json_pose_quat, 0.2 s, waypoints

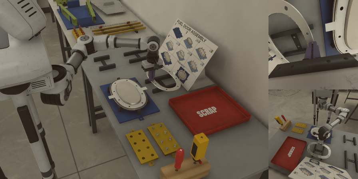R 784 107 919, -1 0 -100, -100 1 1, 3. Base. Camera 191 -951 1788, 33 71 -62, 91 -41 1
{"arm": {"position": [0.784, 0.107, 0.919], "rotation": [0.004, 0.703, -0.711, -0.001], "gripper": 0.003}, "base": [0.000, 0.000, 0.000]}

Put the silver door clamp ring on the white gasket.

{"arm": {"position": [0.765, 0.105, 0.943], "rotation": [-0.002, 0.703, -0.711, 0.001], "gripper": 0.000}}
